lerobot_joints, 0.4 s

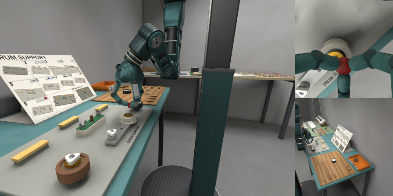R joints -85 1 124 -38 -105 -128, 171 292 65, 0 0 -100, -96 -28 0, 16, tips 0 -16 135, 14 8 136, -14 8 136. Torso joints 743. Base. Camera -49 719 234, 33 -90 -28, -94 -34 -1
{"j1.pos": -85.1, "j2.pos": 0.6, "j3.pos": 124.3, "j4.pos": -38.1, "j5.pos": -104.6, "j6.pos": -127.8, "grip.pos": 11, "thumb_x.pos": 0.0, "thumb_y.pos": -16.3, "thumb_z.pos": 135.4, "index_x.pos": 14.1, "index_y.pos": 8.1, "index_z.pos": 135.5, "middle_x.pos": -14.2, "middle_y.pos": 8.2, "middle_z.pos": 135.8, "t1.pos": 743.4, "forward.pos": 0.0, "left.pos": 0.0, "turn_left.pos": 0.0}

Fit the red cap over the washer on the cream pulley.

{"j1.pos": -84.7, "j2.pos": 3.2, "j3.pos": 121.1, "j4.pos": -37.8, "j5.pos": -103.8, "j6.pos": -127.6, "grip.pos": 1, "thumb_x.pos": 0.0, "thumb_y.pos": 4.8, "thumb_z.pos": 117.4, "index_x.pos": -13.9, "index_y.pos": -7.8, "index_z.pos": 105.7, "middle_x.pos": 13.8, "middle_y.pos": -7.8, "middle_z.pos": 105.8, "t1.pos": 743.5, "forward.pos": 0.0, "left.pos": 0.0, "turn_left.pos": 0.0}
